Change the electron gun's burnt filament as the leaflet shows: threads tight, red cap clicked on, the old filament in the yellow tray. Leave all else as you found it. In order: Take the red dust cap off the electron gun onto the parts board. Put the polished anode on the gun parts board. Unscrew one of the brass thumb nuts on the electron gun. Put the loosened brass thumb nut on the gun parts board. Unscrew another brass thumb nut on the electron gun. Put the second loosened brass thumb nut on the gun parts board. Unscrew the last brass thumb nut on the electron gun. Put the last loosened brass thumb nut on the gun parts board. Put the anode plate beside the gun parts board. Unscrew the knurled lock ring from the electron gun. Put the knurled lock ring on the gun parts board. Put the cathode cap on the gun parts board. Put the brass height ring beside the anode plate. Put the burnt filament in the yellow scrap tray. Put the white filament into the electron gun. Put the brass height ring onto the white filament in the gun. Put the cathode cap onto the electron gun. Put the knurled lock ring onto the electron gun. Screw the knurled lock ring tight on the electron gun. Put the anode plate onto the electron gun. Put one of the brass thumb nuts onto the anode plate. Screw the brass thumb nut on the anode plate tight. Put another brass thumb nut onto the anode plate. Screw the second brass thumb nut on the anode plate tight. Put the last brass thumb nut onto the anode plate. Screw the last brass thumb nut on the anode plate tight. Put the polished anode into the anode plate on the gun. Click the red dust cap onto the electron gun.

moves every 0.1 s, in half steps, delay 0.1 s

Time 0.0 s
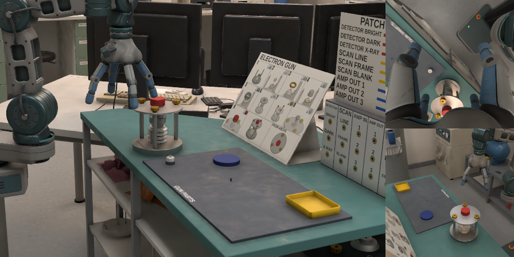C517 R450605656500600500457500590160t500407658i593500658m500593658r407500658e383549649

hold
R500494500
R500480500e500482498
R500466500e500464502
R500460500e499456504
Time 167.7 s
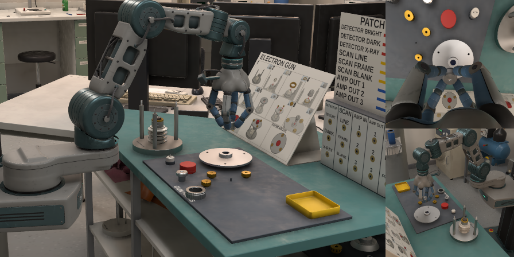C517 R528628668499600500528500596027t500477656i523500657m500523657r477500656e465549633

R594552432500498498500
R588554435500498498500
R567562450
R544568469
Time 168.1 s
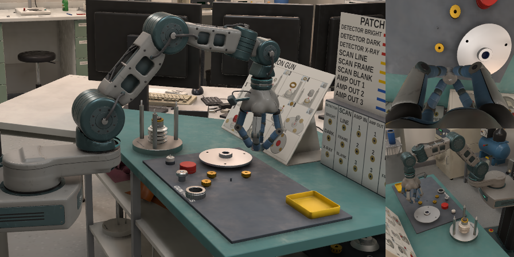C517 R547639655499600500525500597027t500477656i523500657m500523657r477500656e480558629

R520564487
R507552497
R500534502
R500518502
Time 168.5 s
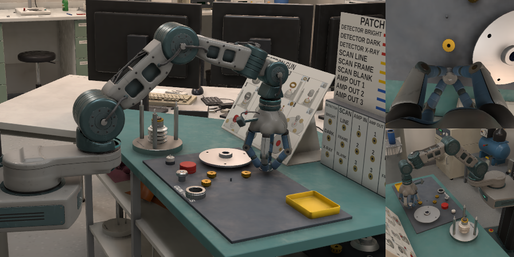C517 R551652652500600500525500597027t500477656i523500657m500523657r477500656e487564628

hold
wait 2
Rt500505498i491500496m500491496r507500497
R500500500500498500500t500500501i500500501m500501500r499500500
Rt500498500i502500500m500502500r498500500
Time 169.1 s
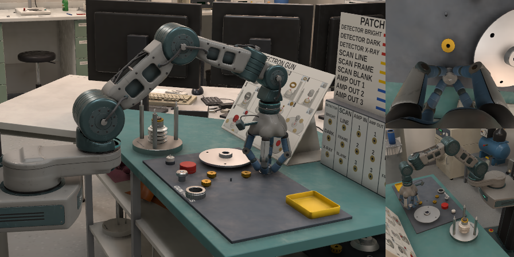C517 R551653652500600500525500597027t500477656i523500657m500523657r477500656e487564629

Rt500496500i504500500m500504500r496500500
Rt500496499i504500499m500504500r496500500
hold
Rt500497500i503500500m500503500r497500500
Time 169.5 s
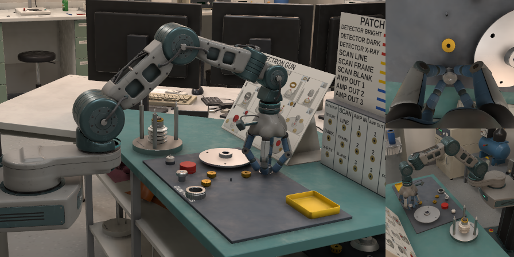C517 R551654652500600500525500597035t500473657i527500657m500527657r473500657e487564629

R500492500t500496500i504500500m500504500r496500500
R500478500t500496501
R495458503r497500501
R491440507
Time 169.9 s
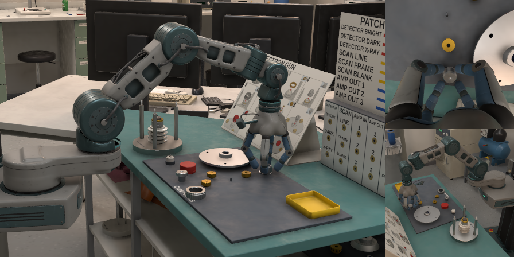C517 R552652652500600500525500597043t500469657i531500657m500531657r469500657e487564628

R472432522
R443436541500502500500
R417442559500504500500
R406444568500504502500e426456528
